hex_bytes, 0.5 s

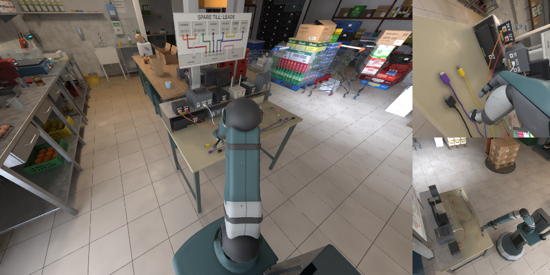R 100 656 690, 37 90 21, -50 0 86, 21, tips 15 22 124, 15 72 126, 6 43 74. Base. Head -28 42. Camera 766, 0 67 74, 100 0 0

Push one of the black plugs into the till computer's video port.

8B480B94D800800800E3380B84E7F38027C27F48008008008008007FC800800
